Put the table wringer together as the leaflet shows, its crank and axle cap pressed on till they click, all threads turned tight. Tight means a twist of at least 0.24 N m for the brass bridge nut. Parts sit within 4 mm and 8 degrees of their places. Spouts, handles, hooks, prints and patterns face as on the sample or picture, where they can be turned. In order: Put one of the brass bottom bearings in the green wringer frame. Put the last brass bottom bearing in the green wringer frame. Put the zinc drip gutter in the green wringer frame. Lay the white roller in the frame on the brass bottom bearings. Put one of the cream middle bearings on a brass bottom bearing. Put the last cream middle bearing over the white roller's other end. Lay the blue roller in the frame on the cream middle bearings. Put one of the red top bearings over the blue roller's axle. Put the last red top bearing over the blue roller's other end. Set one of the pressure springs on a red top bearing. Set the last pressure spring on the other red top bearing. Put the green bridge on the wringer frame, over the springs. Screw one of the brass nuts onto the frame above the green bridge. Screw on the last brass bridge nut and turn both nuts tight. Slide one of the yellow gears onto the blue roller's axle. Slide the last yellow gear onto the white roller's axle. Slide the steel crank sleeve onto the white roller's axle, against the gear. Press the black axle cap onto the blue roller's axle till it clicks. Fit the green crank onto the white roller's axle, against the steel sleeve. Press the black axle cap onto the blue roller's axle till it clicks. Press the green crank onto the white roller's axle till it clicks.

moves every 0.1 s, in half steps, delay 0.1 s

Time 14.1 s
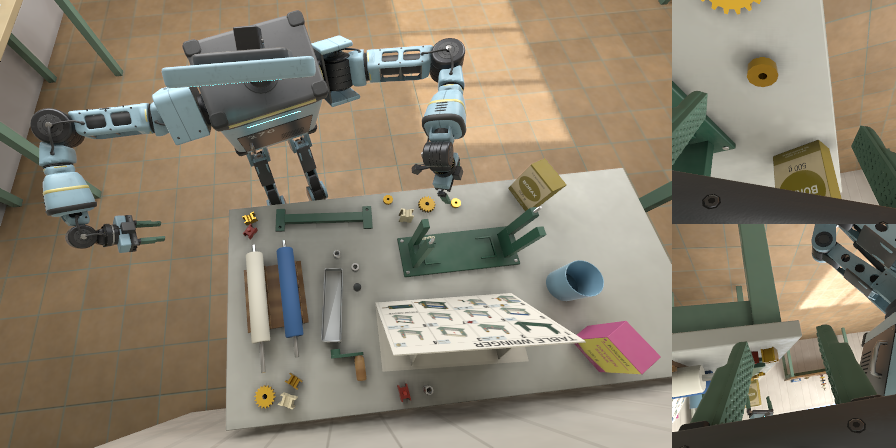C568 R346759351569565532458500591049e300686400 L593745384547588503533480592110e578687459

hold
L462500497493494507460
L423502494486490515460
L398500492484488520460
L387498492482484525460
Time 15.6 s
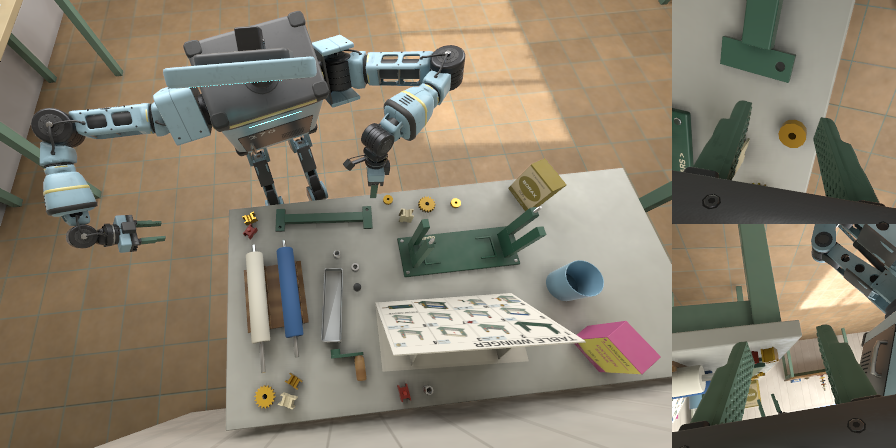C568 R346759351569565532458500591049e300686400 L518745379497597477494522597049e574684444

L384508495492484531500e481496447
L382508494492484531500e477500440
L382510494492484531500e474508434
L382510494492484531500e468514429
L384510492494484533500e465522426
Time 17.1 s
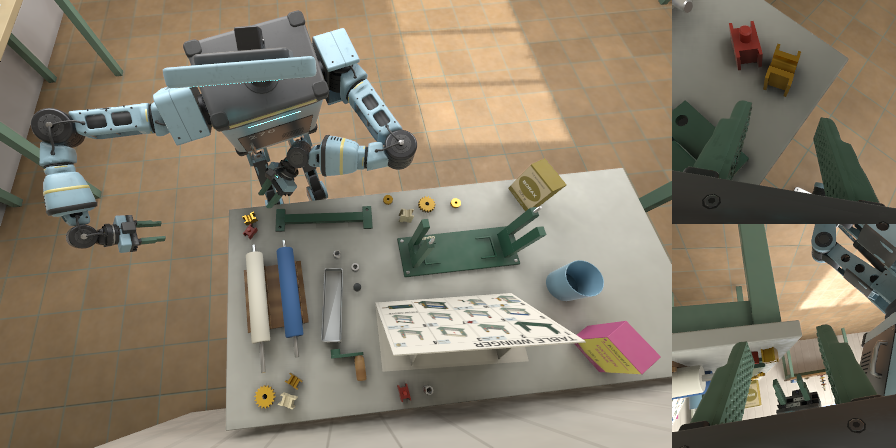C568 R346759351569565532458500591049e300686400 L429757373438566458444501583049e539718397

hold
hold
hold
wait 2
L501502499
hold
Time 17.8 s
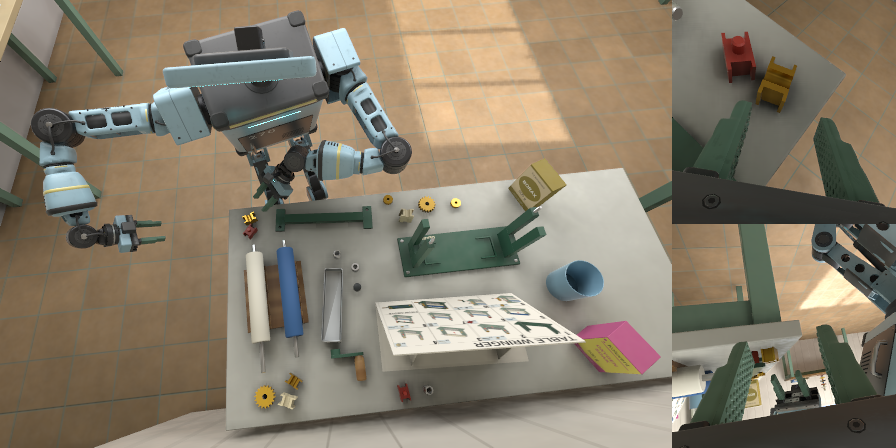C568 R346759351569565532458500591049e300686400 L427758372437564457443500582049e539720397

hold
hold
L491510486500500500494
L484522474
L475532471
L468534473e466518487
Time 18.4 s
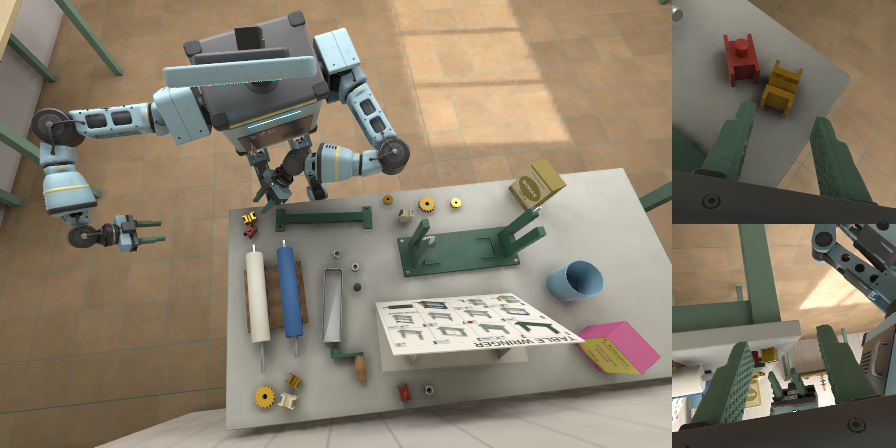C568 R346759351569565532458500591049e300686400 L425761369437564457443500582043e536723396

L470530477499498499500e468516487
L477522484e473514491
L486516489
L490510493
L496506496
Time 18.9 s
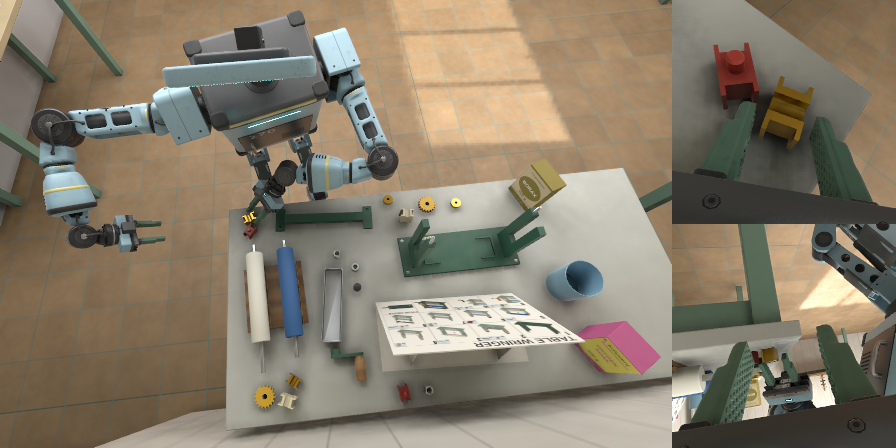C568 R346759351569565532458500591049e300686400 L418768364438564456443501582043e529726393

hold
hold
L500500500500500500460
L500500500500500500460
L500500500500500500463
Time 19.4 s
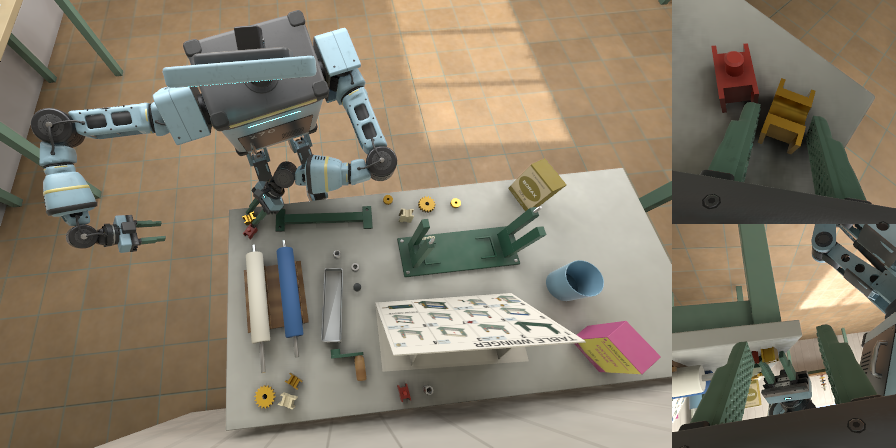C568 R346759351569565532458500591049e300686400 L418768363438564456443501582027e529726393

hold
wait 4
L500476500
L504452501500496500500
L531432499503490500500e524452498
L563426494504484498500e546442510
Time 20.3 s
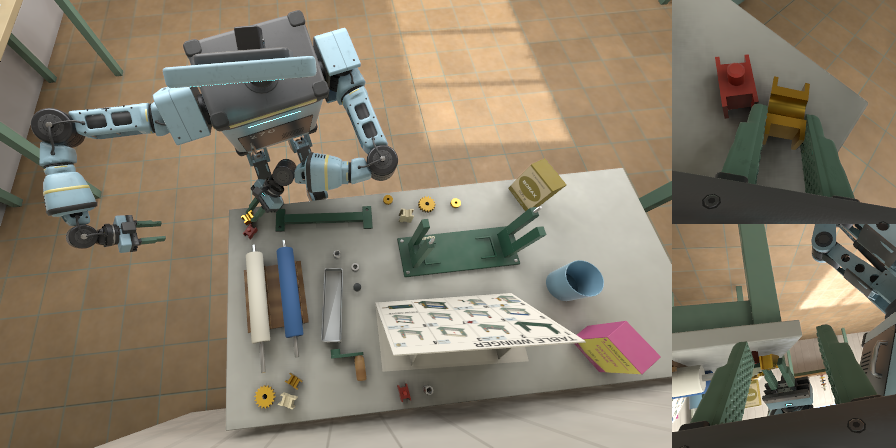C568 R346759351569565532458500591049e300686400 L419762364439565455441500581027e531721393

L582426489503480497500e560440521
L586432488501480499500e565444531
L589438487503480500500e565448539
L592440485504480498500
L594444482503480497500
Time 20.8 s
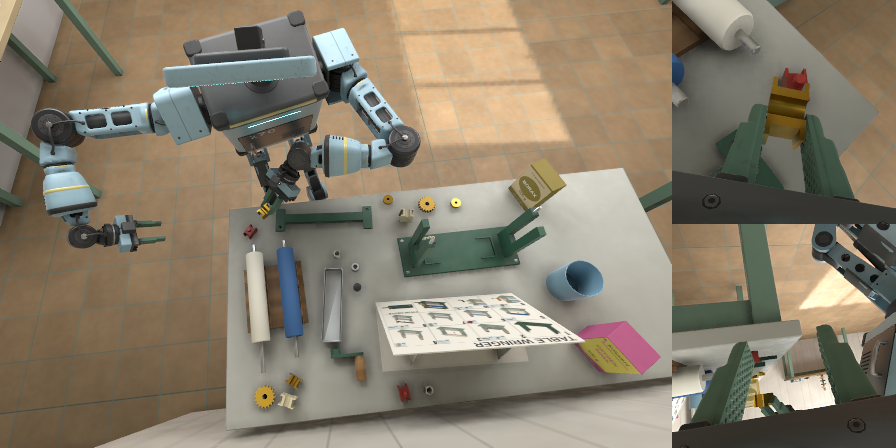C568 R346759351569565532458500591049e300686400 L442743361448567446427498569027e548706401

L596446480501480499500
L596448480501478499500e554458556
L598450477501478499500e553462561
L598452477501478499500e544466561
L600454476501478499500
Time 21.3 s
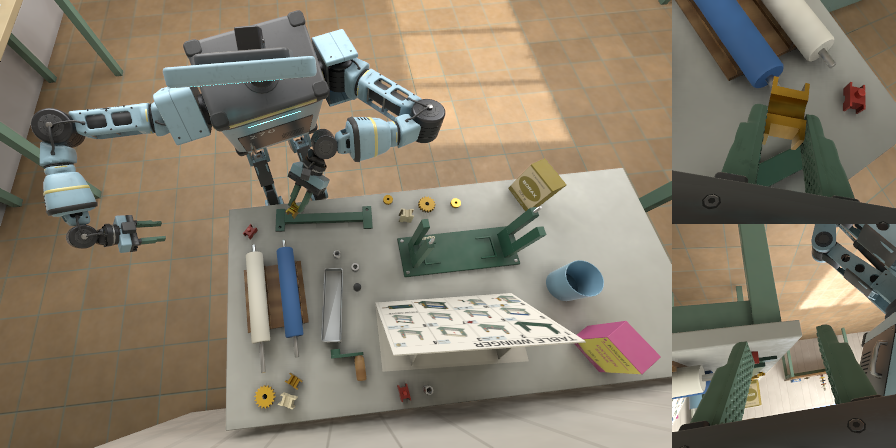C568 R346759351569565532458500591049e300686400 L468728355460568439415498553027e563696417

L601456474500478497500
L601460474499478499500
L602460473499478499500
L602462473500478500500e523490549
L602464473500478500500e518488545
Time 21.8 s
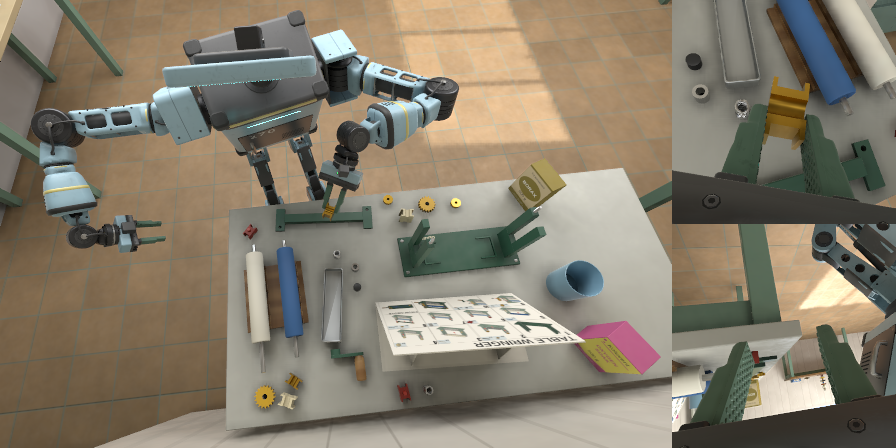C568 R346759351569565532458500591049e300686400 L496717348474569432406499534027e572692432

L604466471499478499500e514492538
L604466471496478499500e512494536
L604472471497478500500
L605472470497478500500
L605476470496478499500
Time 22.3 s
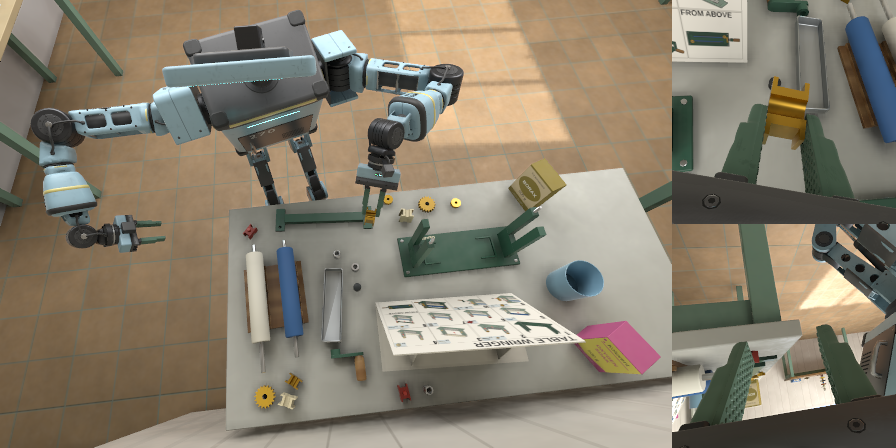C568 R346759351569565532458500591049e300686400 L525708340489568427401499514027e575691441

L607476471496478499500
L607480471496478499500
L598490472496480499500e503500508
L584500475496482499500e502502504
L553514484496486499500e502504504
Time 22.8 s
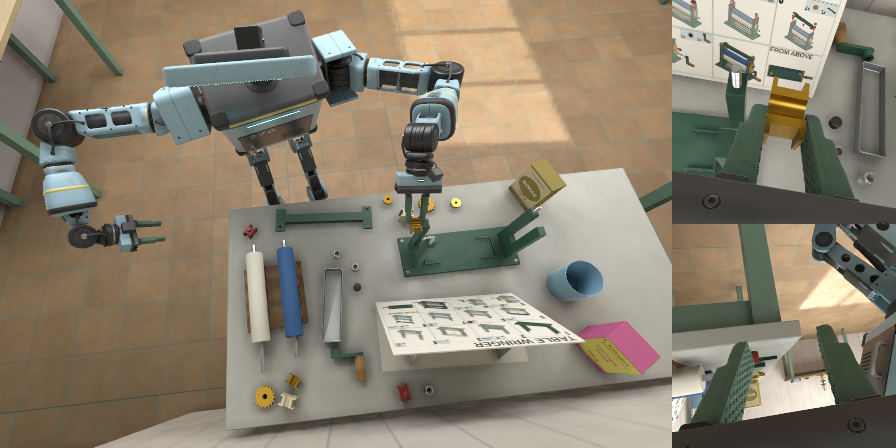C568 R346759351569565532458500591049e300686400 L553704332504565424400500495027e576692443

L520524494497492500500
L503524500
L499522501500498500500
hold
hold
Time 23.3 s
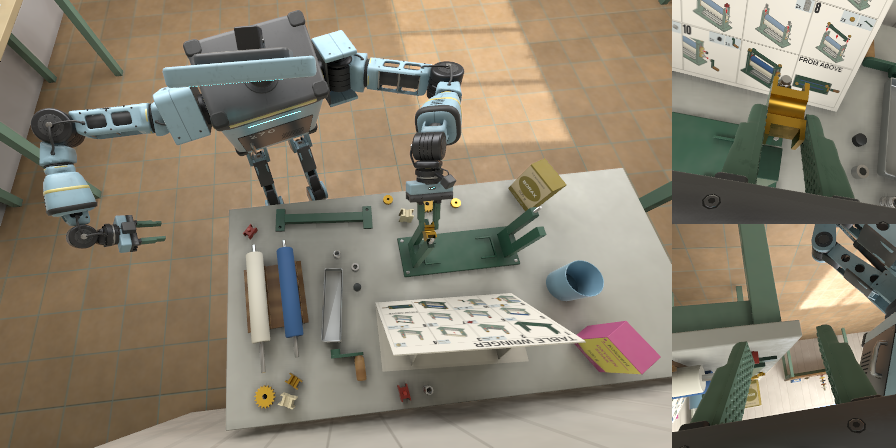C568 R346759351569565532458500591049e300686400 L557709331508564424401500489027e576694444

hold
L500500500
hold
L504504504500502497500
L506506508498502496500
L504506507
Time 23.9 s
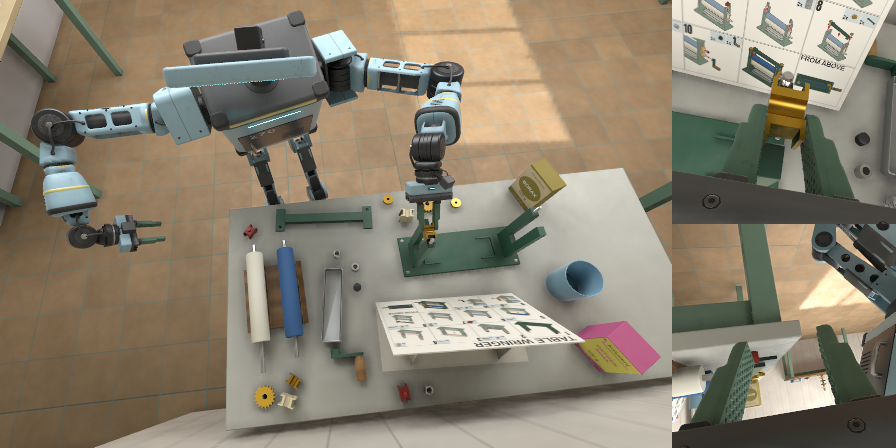C568 R346759351569565532458500591049e300686400 L558710332509564423401501490027e577694445

L501504501
L499504499
L496502499
L501500501
L504500501
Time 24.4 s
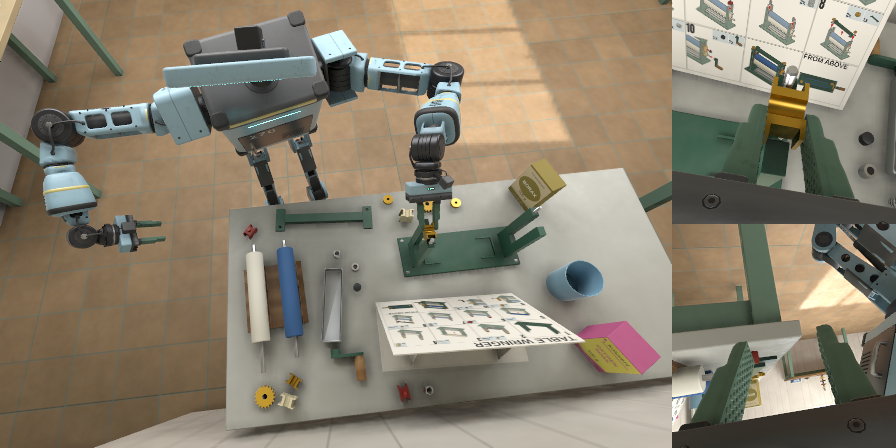C568 R346759351569565532458500591049e300686400 L558711332509564423401502490027e577694445

L504504501
L497506500
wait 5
L499498501
hold
hold
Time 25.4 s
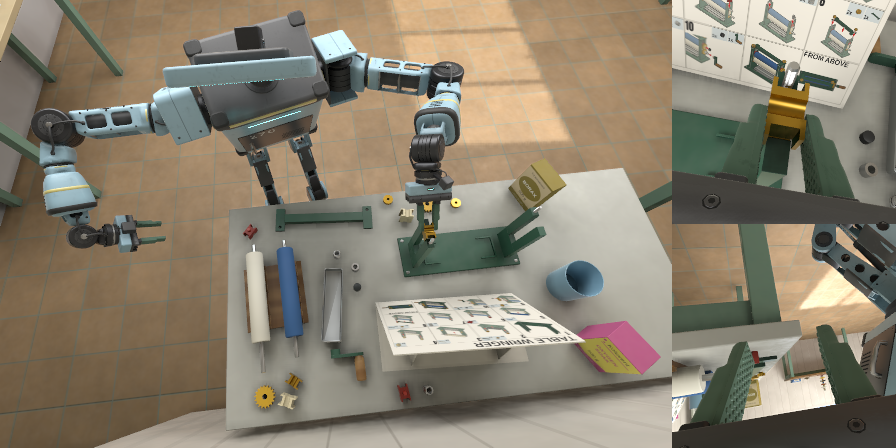C568 R346759351569565532458500591049e300686400 L558712332509564423401502490027e577695445

hold
L499522501
L499546501
L499564501
L499566501
L497566500
